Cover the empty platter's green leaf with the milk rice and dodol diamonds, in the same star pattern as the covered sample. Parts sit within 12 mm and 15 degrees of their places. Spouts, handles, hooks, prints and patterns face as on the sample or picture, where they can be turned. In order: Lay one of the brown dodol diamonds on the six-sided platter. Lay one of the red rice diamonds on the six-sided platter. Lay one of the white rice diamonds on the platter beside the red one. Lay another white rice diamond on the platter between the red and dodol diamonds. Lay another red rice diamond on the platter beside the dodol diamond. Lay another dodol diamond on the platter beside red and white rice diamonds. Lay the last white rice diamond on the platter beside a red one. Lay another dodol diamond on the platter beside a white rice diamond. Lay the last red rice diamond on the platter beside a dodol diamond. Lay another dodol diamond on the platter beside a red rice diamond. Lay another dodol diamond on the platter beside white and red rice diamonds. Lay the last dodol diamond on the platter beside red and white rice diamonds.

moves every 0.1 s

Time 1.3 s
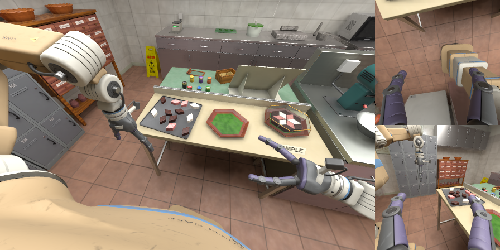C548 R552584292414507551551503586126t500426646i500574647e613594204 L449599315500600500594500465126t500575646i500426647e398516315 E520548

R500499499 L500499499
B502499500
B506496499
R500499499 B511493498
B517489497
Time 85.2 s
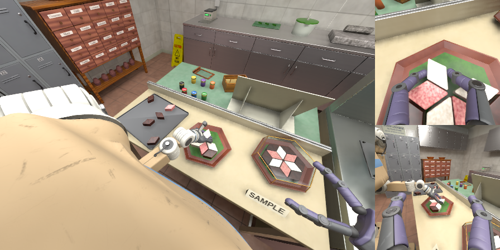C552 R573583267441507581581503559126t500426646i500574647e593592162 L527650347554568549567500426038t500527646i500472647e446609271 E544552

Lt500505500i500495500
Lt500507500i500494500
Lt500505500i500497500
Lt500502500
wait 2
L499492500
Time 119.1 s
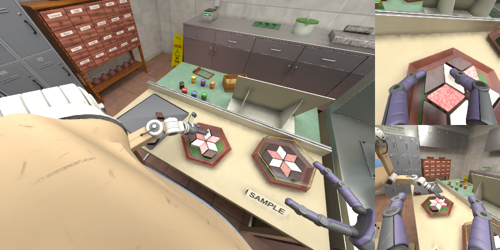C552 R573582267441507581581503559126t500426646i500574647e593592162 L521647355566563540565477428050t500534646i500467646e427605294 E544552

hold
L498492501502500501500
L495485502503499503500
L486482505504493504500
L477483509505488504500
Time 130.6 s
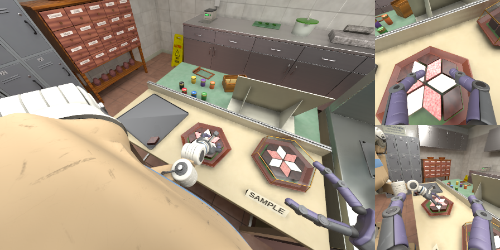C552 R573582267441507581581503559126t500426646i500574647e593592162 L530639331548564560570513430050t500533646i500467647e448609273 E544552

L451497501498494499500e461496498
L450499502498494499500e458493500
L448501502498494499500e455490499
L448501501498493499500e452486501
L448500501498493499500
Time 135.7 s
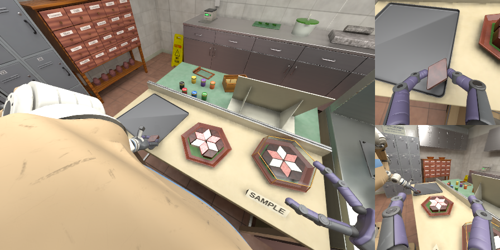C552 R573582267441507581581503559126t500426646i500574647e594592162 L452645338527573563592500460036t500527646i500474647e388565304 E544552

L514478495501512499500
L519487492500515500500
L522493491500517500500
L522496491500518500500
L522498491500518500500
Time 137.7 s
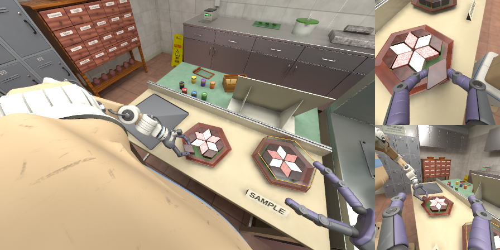C552 R573582267442507581581503558126t500426646i500574647e594592162 L501639320569572491486500401036t500527646i500474647e402564327 E544552

L519499492500515500500
L514499494500511500500
L508499496500507500500
hold
hold
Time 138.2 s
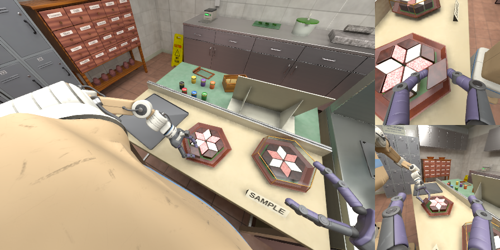C552 R573582267441507581581503558126t500426646i500574647e593592162 L507640318566572478469500405036t500527646i500474647e409571329 E544552

L499498499
L499499499
L500504499
L500510499
L499515500
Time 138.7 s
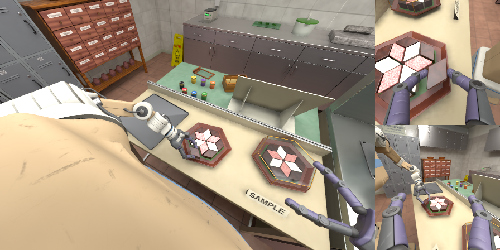C552 R573582267441507581581503558126t500426646i500574647e593592162 L507643318566572478469500405036t500527646i500474647e409572328 E544552

L499517500
L499514498
L499509499t500496499i500505498
L500504499t500499500i500502500
Lt500501500i500499500
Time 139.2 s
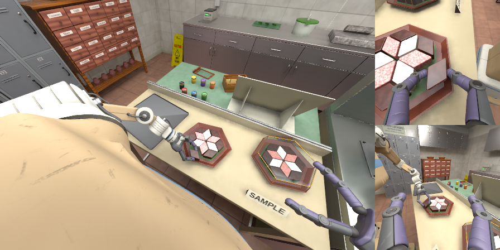C552 R573582267441507581581503558126t500426646i500574647e593592162 L507649318566572478469500405037t500526646i500473647e410576326 E544552

Lt500504500i500497500
L499499499t500505500i500497500
Lt500503500
Li500499500
hold
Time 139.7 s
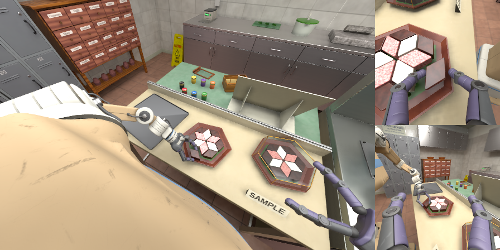C552 R573582267441507581581503559126t500426646i500574647e593592162 L507649318566572478469500405045t500531646i500469647e410576326 E544552

L499498499501500500500t500502500i500497499
L499495498506500498500
L500492497512500496500t500502500
L499492497515500495500
L499494498514500495500i500501500
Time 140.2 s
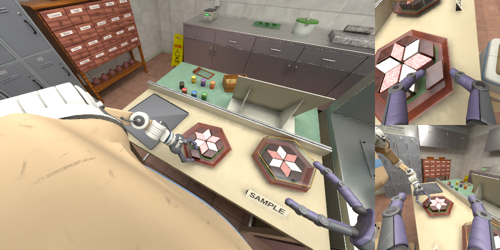C552 R573582267441507581581503559126t500426646i500574647e593592162 L507647317570571491469518407050t500533646i500466646e407575324 E544552

L501496503509499497500
L503498509
L504499511500500500500
L503500511
L503500510
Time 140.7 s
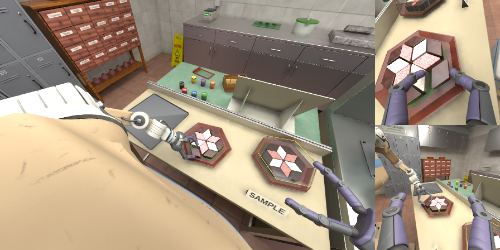C552 R573582267441507581581503559126t500426646i500574647e593592162 L509646323571570494470523408050t500533646i500467646e407576324 E544552

L503499509
L501499505
hold
hold
hold
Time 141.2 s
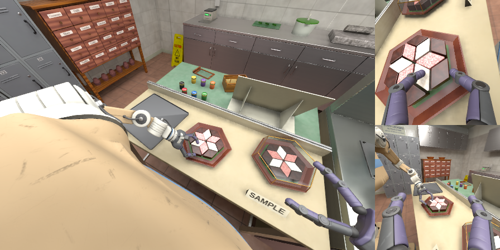C552 R573582267441507581581503558126t500426646i500574647e593592162 L509647325571570494470523407050t500533646i500467646e408576325 E544552

L499491498498500501500
L497483499496500501500
L491478508494502501500
L484476519492504501500t500507500i500494500
L478479529492506500500t500516500i500485500
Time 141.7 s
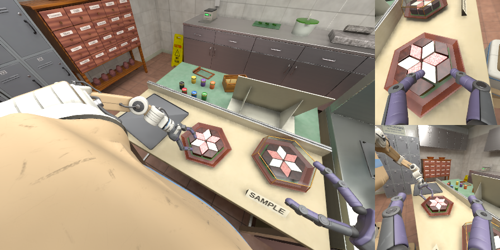C552 R573582267441507581581503558126t500426646i500574647e593592162 L505637330569570485466513407057t500537646i500464646e406567330 E544552

L474483538492507499500
L473486542493507499500i500490500
L473487541494507499500
L476488537494507499500
L479490532495506499500
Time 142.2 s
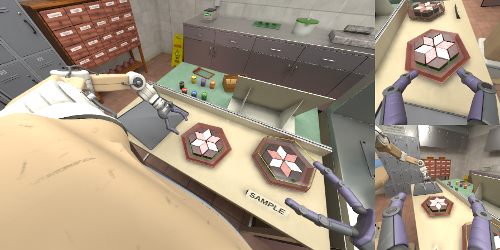C552 R573582267442507581581503558126t500426646i500574647e594592162 L490630352568566467455502411081t500549646i500452647e409559336 E544552

L486492521496504499500
L491494513
L496497505
L499498500500501501500
hold
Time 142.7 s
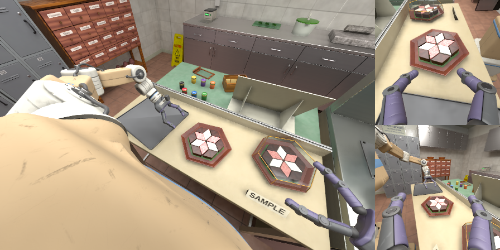C552 R573582267441507581581503558126t500426646i500574647e593592162 L487628358567564463452500412081t500549646i500452647e415559339 E544552

L500499498
hold
hold
L500498497
hold
hold
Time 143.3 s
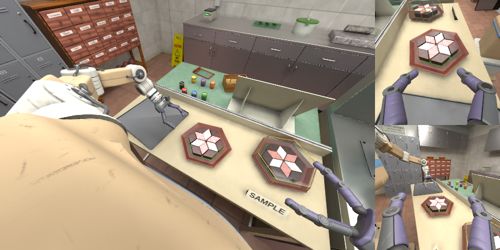C552 R573582267441507581581503559126t500426646i500574647e593592162 L487629357567565463452500412081t500549646i500452647e415559339 E544552

hold
hold
hold
hold
hold
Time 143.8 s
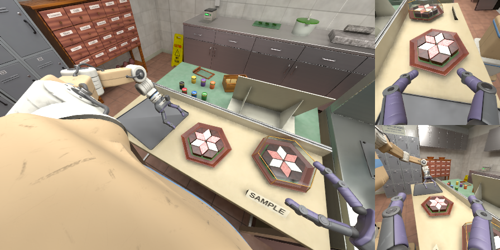C552 R573582267441507581581503559126t500426646i500574647e593592162 L487629357567565463452500412081t500549646i500452647e415559339 E544552

hold
hold
hold
hold
hold
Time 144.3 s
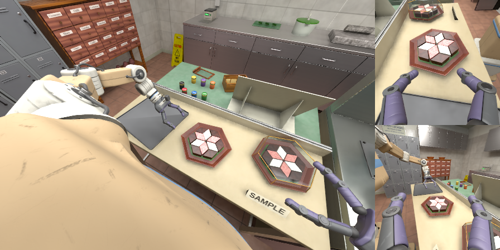C552 R573582267441507581581503559126t500426646i500574647e593592162 L487629357567565463452500412081t500549646i500452647e415559339 E544552

done
